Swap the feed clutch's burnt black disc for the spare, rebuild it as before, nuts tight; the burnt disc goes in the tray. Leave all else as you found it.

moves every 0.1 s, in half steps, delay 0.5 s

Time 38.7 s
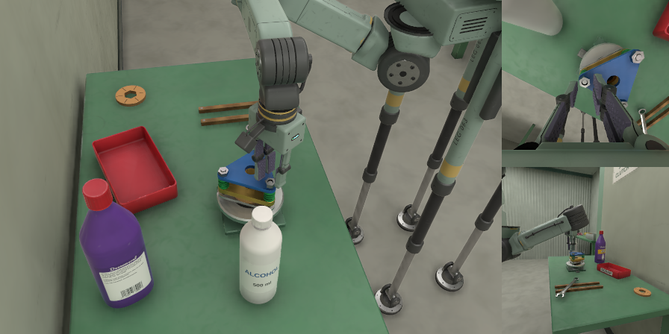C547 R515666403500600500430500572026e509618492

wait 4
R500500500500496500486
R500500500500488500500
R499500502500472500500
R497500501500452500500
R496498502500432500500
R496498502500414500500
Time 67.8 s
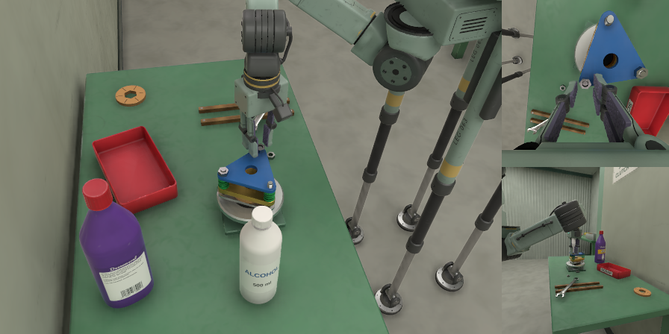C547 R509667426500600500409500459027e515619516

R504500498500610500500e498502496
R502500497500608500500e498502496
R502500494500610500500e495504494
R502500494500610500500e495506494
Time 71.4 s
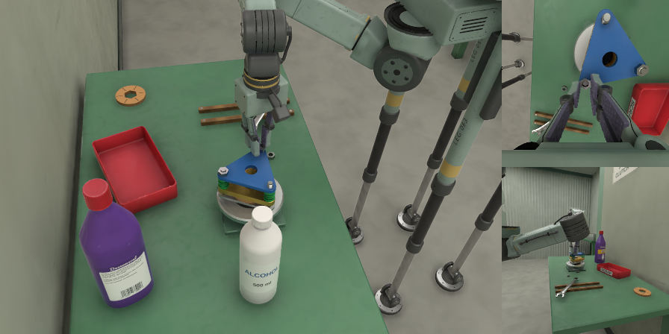C547 R509667426500600500416501446017e511628514

hold
hold
R501496498500474500500
R499496497500446500500e499496497
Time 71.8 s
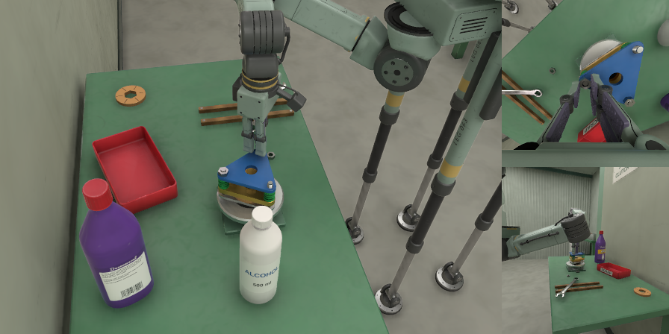C547 R508667426501600500465500406017e510629513

R501496496498418499500e501494496
R501496496500404500500e501492498
R501500496500408500500e501496498
R502500497500428500500
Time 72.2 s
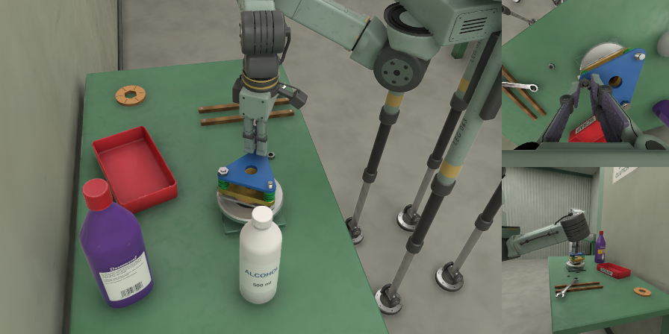C547 R508667425500600500471500404017e510628513

R501500498500458500500
hold
hold
hold
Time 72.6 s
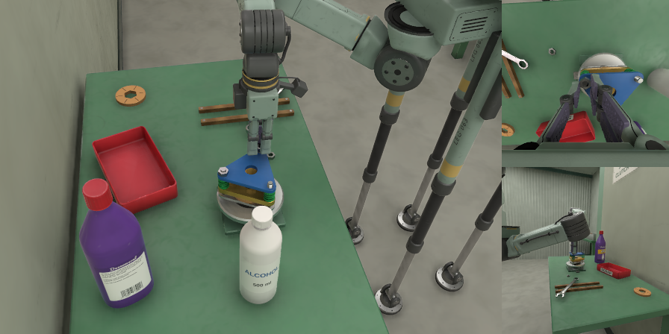C547 R508667425500600500523500403017e510628512

R500492500
R499484502500502500500
R497472512500518500500
R490470525500540500500
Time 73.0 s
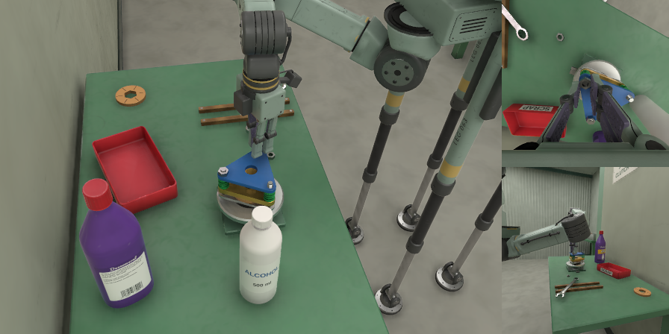C547 R508667424500600500554500416017e509629512

R484480538500566500500
R479498544500584500500
R481514545501592498500e538470550
R481522545500596500500
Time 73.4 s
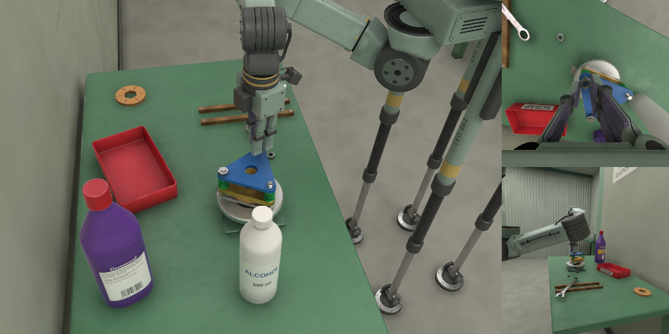C547 R508664424500600500553500415017e510628511

R483528542500592500500
R484534540500596500500e520508538
R486536534500594500500e513514531
R486540531500596500500e510520528
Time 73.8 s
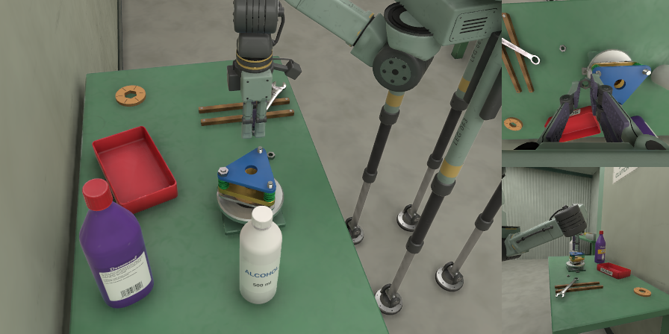C547 R505662432500600500505500400017e515623518

R488544528500596500500e507522525
R489548526500596500500e513512523
R490548522500596500500e506518519
R492548519500594500500e503522517
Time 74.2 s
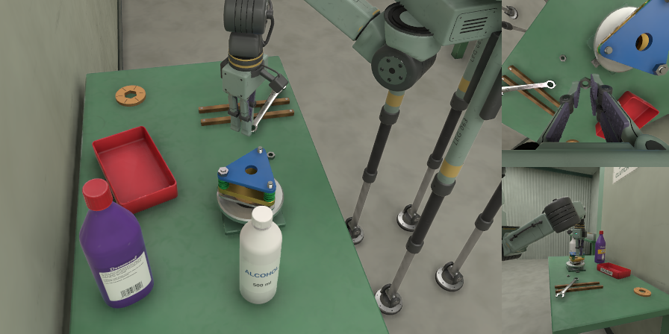C547 R501668441500600500441500419017e521620527

R494550513500592500500e505510513
R497552512500592500500
R497552508502576501500
R498552506500556500500
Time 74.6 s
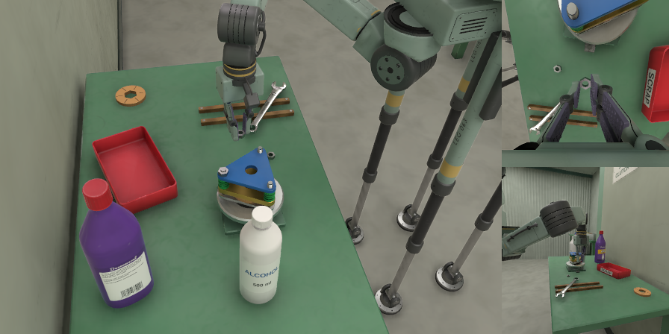C547 R499678447500600500403500476017e524623533

R499546502500530500500
R500538500
R500526500
R500514500
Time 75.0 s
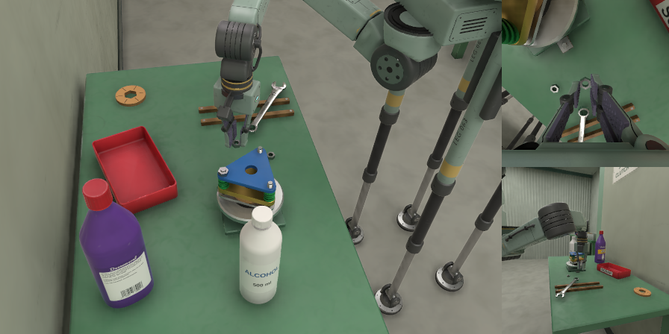C547 R498688450500600500409500541017e525625536

hold
R500504500
hold
hold
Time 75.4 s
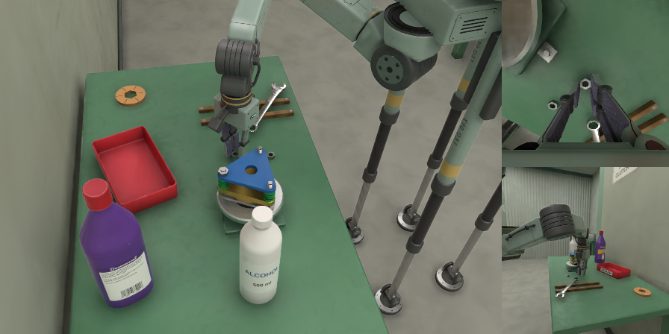C547 R497697450500600500418500557017e524626536

R500502500500500500510
hold
R500500500
R500494500
R500486500
R500474500500502500500
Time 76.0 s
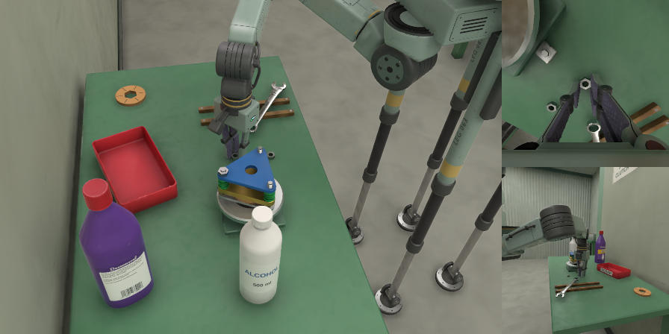C547 R497698450500600500418500557017e524627536

R499450494500520500500e498500499
R499426487500542500500e493502493
R496412473500568500500e486492478
R495406458500590500500e478480458
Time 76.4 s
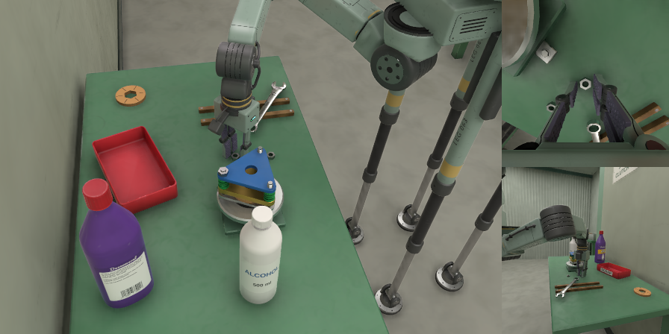C547 R497698450500600500418500557027e524627536

R494410442501600498500e475466441
R493418429501602498500e468468427
R491430418500602500500e467468417
R490442408500602500500e466476409
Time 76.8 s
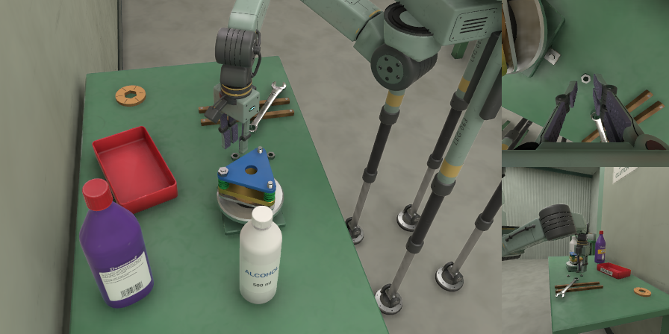C547 R497688449500600500427500568027e524626535

R489460403500600500500e466484404
R488476397500598500500e470488399
R489506410500582500500e474500414
R493530432499560502500e474524439
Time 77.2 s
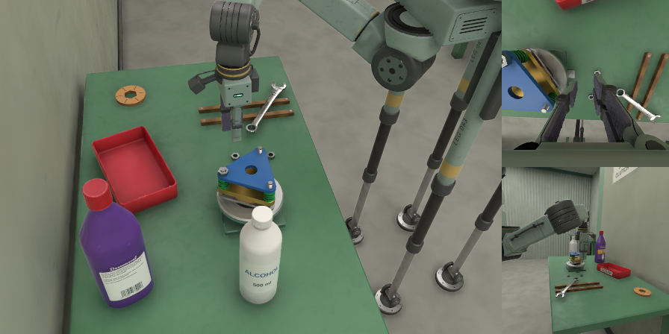C547 R496670438500600500486500599027e519621524

R494540462499534502500e479532471
R497534486e488522492
R500522500e495512504
R501512503
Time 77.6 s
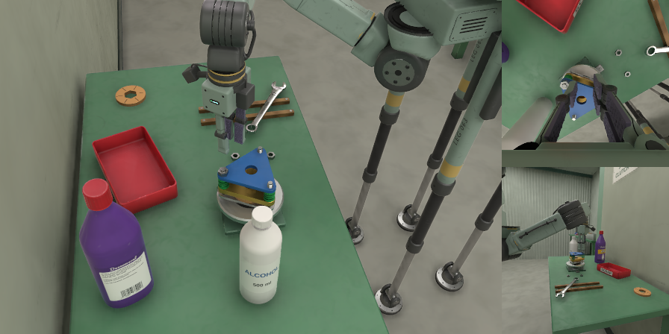C547 R494660418501600500555499584027e512616505

R500506500
hold
hold
hold
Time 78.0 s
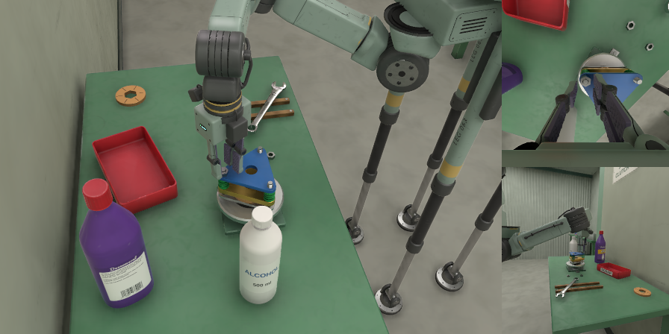C547 R493667408500600500576500565027e508621496

hold
hold
hold
hold
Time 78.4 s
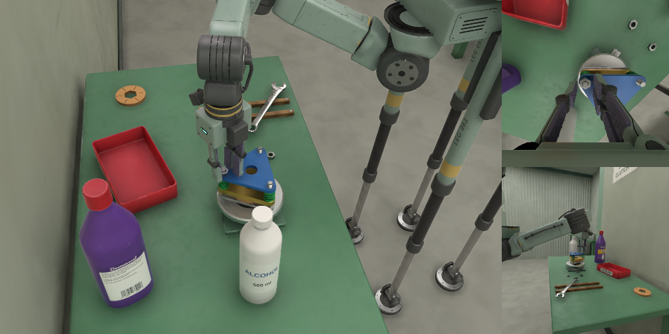C547 R493668409500600500576500565027e508622497

hold
R500500500500500500473
hold
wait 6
R500500500500498500500
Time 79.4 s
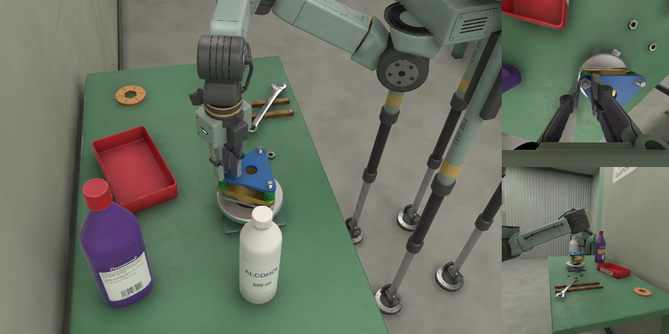C547 R493668409500600500576500565018e508622497

R500500500500494500500
R500500500500488500500
R500500500500482500500
R501500503500478500500
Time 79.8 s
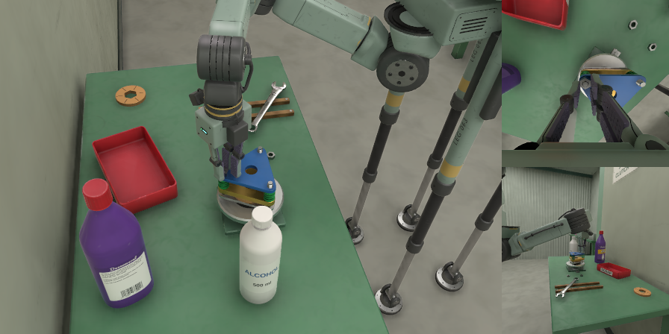C547 R493668409500600500576500565017e508622497

R501500503500472500500
R501500503500464500500
R501500503500458500500
R501500503500464500500
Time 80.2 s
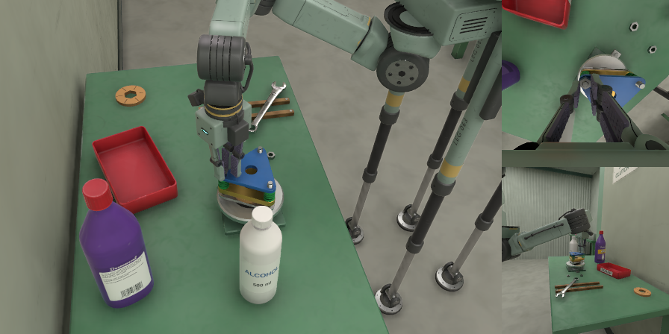C547 R493668409500600500572500569017e508622497

R500500500500480500500
hold
hold
R499500502500472500500
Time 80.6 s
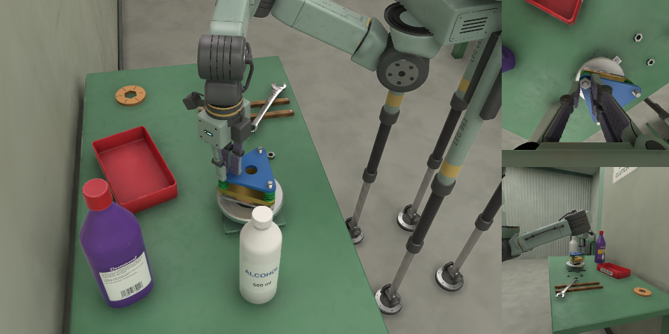C547 R493668409500600500557500582017e507623497

R501500503500442500500
R499500504500416500500
R499500504500400500500
R498500506500390500500e498508503
